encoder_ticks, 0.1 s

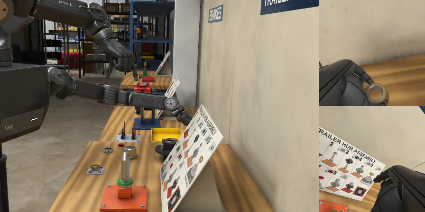R joints 150 4 -114 91 115 -69 78, 456 74 1229, 0 0 -100, 100 0 0, 61, tips 13 -11 103, 13 89 104, 5 36 63, -9 34 56, -18 32 50. L joints 37 69 -36 66 87 -40 28, 590 536 912, 31 -45 -84, -83 -56 0, 24, tips 13 -14 104, 13 -63 105, 5 -38 53, -8 -35 48, -18 -35 43. Torso joints 709. Base. Camera 953 -880 1368, -35 91 -21, 93 37 2
3760,2094,748,3088,3353,1264,2931,61,13,-11,103,13,89,104,5,36,63,-9,34,56,-18,32,50,2474,2828,1639,2805,3038,1597,2369,24,13,-14,104,13,-63,105,5,-38,53,-8,-35,48,-18,-35,43,709,0,0,2048

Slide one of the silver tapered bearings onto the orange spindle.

3760,2094,748,3088,3352,1264,2931,61,13,-10,103,13,89,104,5,36,63,-9,34,56,-18,32,50,2506,2884,1659,2924,3055,1510,2392,9,14,-39,98,16,-39,98,5,-38,52,-8,-35,47,-18,-35,42,709,0,0,2048
